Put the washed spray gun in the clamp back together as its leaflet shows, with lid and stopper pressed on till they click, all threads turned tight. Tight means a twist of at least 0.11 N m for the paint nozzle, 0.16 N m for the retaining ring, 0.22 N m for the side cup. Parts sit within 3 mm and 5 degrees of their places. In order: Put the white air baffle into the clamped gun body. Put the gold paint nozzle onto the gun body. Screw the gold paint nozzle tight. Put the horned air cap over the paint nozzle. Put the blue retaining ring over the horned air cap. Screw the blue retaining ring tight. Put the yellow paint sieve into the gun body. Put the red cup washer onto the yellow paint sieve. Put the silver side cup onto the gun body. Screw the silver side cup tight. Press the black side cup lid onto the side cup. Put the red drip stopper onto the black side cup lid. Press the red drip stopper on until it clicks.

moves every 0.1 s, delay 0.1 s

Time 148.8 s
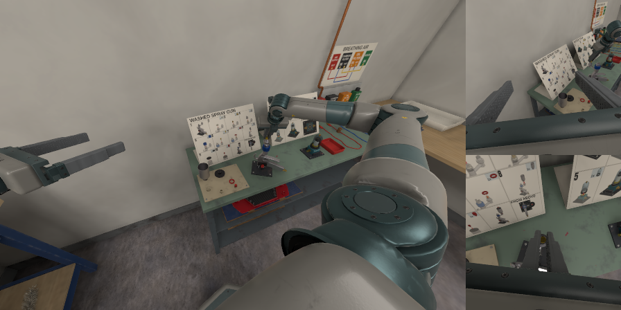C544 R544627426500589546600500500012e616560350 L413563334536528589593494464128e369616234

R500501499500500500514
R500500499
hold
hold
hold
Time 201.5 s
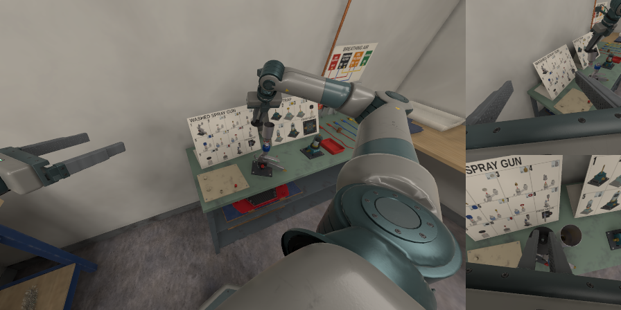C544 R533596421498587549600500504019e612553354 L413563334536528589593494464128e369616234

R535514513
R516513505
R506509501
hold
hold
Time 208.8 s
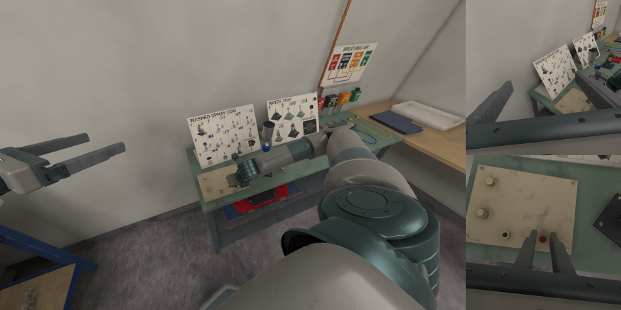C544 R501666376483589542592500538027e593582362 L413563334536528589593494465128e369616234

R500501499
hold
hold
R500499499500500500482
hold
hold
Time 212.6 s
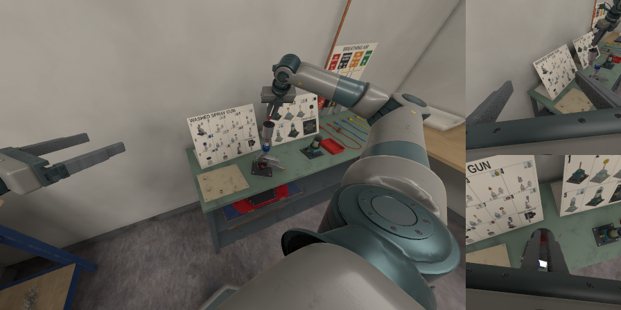C544 R544596426500589545600500500013e615554352 L413563334536528589593494465128e369616234

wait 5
R499498498
hold
hold
R499499498
R499501498501500500500
R500502498
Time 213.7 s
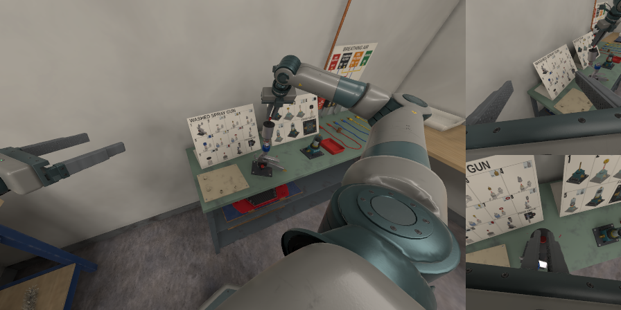C544 R544596426500589545600500500013e615554351 L413563334536528589593494464128e369616234

R500502498
R500502498
R500502499
R500504499
R500505499
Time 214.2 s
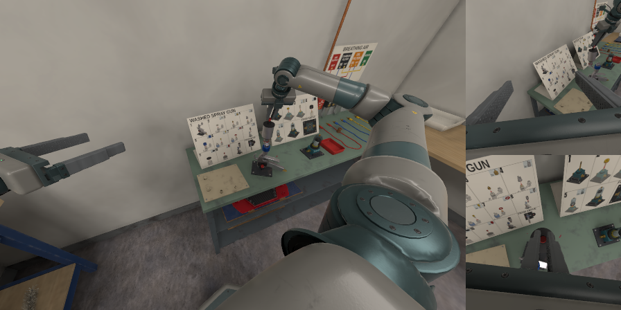C544 R544598426500589546600500500013e615554351 L413563334536528589593494464128e369616234

R500506498
R499506498
hold
hold
hold
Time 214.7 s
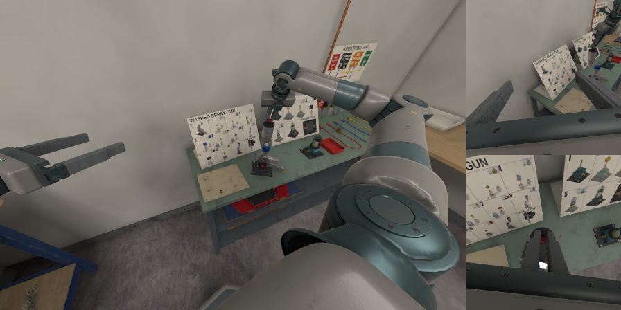C544 R544599426500588547600500500013e616554351 L413563334536528589593494464128e369616234

R500499499500500500500
hold
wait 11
R500499498500500500510
R500499498500500500508
hold
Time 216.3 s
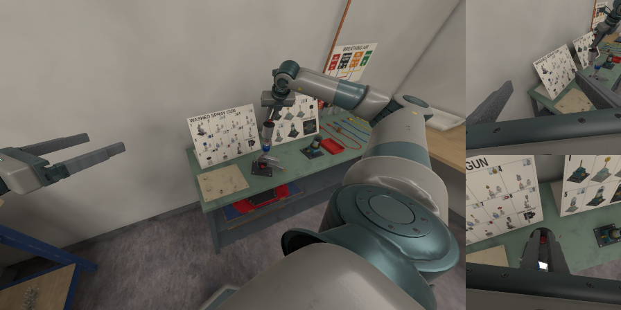C544 R544599426500589546600500500023e616554351 L413563334536528589593494464128e369616234

R500498499
R500496499
R499491499
R499488498
R499489498
R499493498
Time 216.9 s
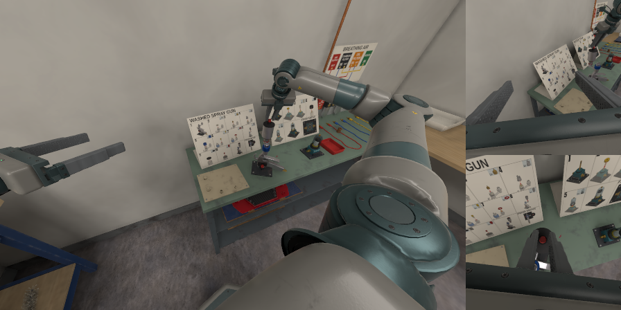C544 R544598426500589546600500500021e615554351 L413563334536528589593494465128e369616234

hold
hold
R500498499500500500479
hold
hold
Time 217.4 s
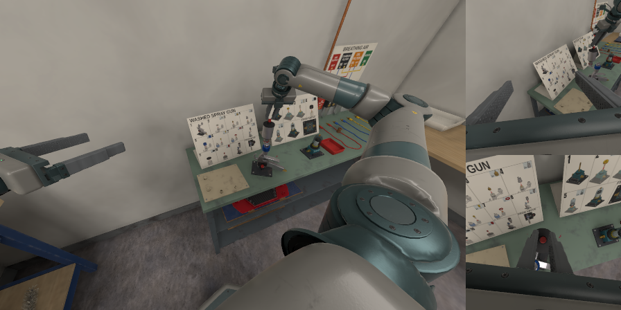C544 R544597426500589546600500500000e615554351 L413563334536528589593494465128e369616234

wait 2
R500499499
R500499501
R500501502
R500503501
R500505500
R500506499
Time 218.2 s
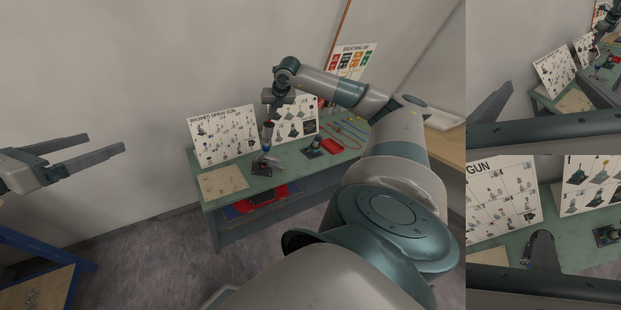C544 R544597427500589546600500500000e615554351 L413563334536528589593494465128e369616234

R500509499
R500511499
R500512499499500500500
hold
R500507499
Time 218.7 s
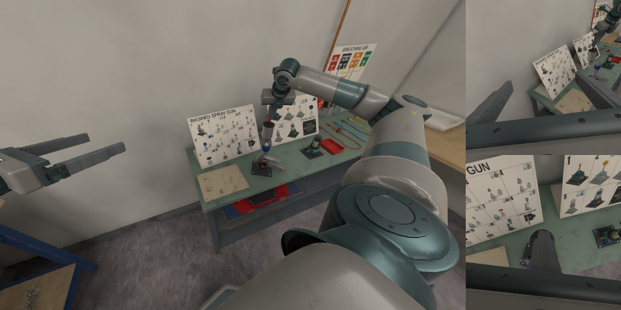C544 R544597427500588547600500500000e615554352 L413563335536528589593494464128e369616235

R500503499
R500498500
R500493499
R500491499
hold
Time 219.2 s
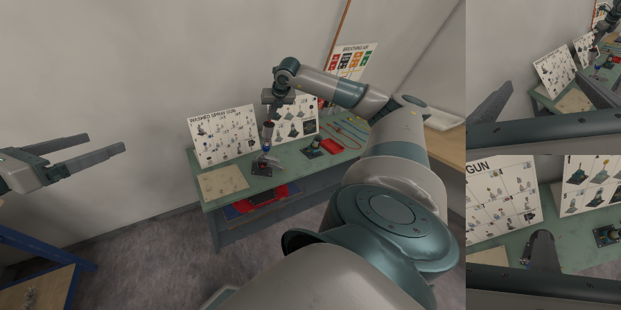C544 R544597427500589546600500500000e615554352 L413563335536528589593494465128e369616234

hold
hold
hold
hold
hold
hold
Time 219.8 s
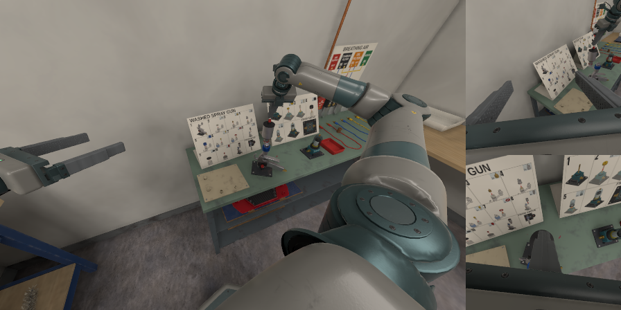C544 R544595427500589546600500500000e615554352 L413563334536528589593494465128e369616234

R500492498500500500540
R501484497500500500540
R508472492500500500540
R518464484500500500540
R531464474500500500540
R541468466500500500540
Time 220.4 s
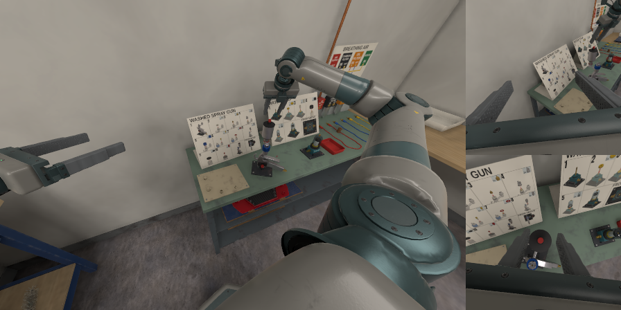C544 R546589425500589546600500500069e616553351 L413563334536528589593494464128e369616234

R547474462500500500540
R547478461500500500519
R539483467
R529487475
hold
